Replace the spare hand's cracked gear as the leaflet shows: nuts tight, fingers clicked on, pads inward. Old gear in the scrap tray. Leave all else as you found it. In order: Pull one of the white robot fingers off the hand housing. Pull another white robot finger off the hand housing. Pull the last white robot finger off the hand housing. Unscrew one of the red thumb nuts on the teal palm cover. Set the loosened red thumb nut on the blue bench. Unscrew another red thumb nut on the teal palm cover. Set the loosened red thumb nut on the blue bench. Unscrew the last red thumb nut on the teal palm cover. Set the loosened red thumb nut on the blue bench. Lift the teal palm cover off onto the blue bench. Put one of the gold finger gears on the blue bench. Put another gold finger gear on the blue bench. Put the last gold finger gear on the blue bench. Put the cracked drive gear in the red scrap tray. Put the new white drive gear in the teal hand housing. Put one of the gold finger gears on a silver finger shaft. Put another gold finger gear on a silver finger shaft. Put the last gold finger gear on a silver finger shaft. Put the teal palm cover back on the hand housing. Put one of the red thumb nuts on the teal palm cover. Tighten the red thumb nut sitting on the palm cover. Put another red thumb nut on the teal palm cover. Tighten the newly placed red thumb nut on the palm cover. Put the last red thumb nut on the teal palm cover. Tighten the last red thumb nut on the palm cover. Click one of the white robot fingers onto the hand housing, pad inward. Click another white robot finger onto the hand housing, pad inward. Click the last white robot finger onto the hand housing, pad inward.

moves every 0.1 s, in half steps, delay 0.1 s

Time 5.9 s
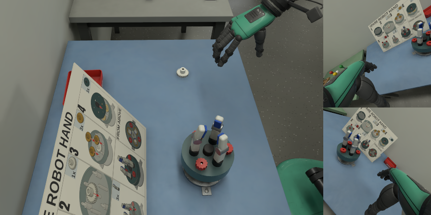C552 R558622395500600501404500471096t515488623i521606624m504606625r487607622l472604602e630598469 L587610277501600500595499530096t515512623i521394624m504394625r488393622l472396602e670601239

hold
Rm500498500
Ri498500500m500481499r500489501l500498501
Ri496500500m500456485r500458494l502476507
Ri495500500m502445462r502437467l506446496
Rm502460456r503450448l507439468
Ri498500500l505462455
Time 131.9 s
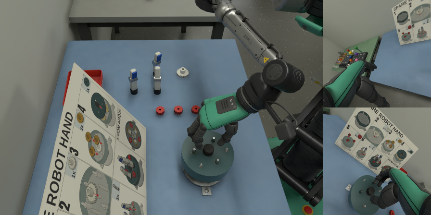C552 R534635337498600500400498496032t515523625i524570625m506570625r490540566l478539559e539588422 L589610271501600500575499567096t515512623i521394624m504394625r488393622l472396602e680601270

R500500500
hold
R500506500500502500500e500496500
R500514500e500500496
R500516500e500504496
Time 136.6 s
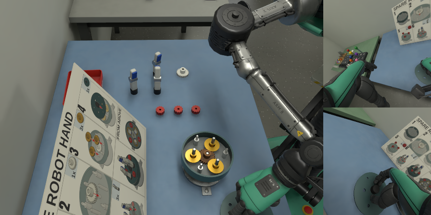C552 R559663305498600500409498458033t515523625i524571626m506571625r490542559l478539554e546599393 L589610271501600500575499567096t515512623i521394624m504394625r488393622l472396602e680601270

Rr500499505l500500502
hold
Rl500500502
Rr500500501
R500496500l501500502
R500482500
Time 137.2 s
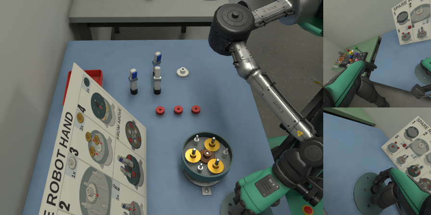C552 R559663305498600500409498458033t515523625i524571626m506571625r490540566l478539558e546599393 L589610271501600500575499567096t515512623i521394624m504394625r488393622l472396602e680601270

R500468500
R500476500
hold
hold
hold
Rt500497500i499505501m500495498
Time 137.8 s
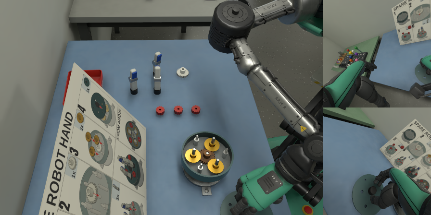C552 R558658305498600500409498458033t515523625i524571626m506571625r490540566l479539559e546597394 L589610271501600500575499567096t515512623i521394624m504394625r488393622l472396602e680601270

Rt500486502i497517502m499483486
Rt500474501i494527500m499474469
Rt501470498i493528497m500479460
Rt500479496i494518496m501491469
Rt500489497m501499481
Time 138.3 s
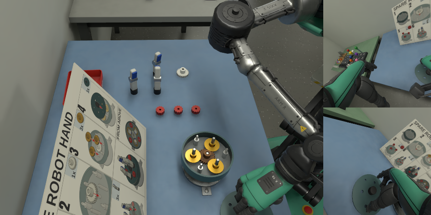C552 R558658305498600500409498458063t515494625i517601625m505543588r490540566l479539559e546597394 L589610271501600500575499567096t515512623i521394624m504394625r488393622l472396602e680601270

Rt500496499
Rm500500496
R499494502t500507502i500497501
R499468502t500512502i500492502
R499436506500502500500t500513501i500489502e497466505
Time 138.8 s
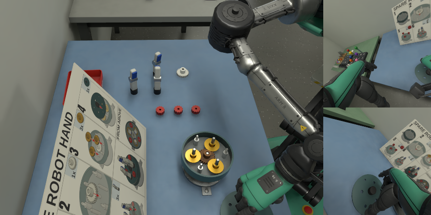C552 R558657305498600500409498458068t515491624i515604624m506544575r490540566l479539559e546597394 L589610271501600500575499567096t515512623i521394624m504394625r488393622l472396602e680601270

R491412520500512500500t500511500i500487501e495454513
R481400535500524500500t500509500i500489500e492456521
R469414561500540500500t500510500i500491500e489464531
R458436582500556500500t500511500i500490500e487470539
R450460596503564499500t500509500i500490500e489460542
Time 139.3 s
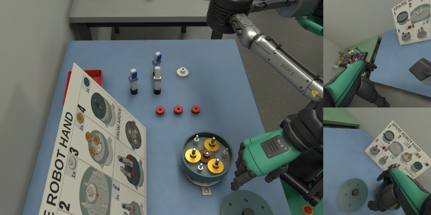C552 R553635316498600499402498480040t515509625i515586626m506544575r490540566l479539559e544587399 L589610271501600500575499567096t515512623i521394624m504394625r488393622l472396602e681601270

R447478601503568499500t500509499i500490499e493440552
R447496601501570498500t500508500i500489500e497440552
R452510593501564498500t500509500i500489500e500450547
R465526567503546499500t500508500i500495500e502468529
R478532541502528501500t500504500i500496500e501482510
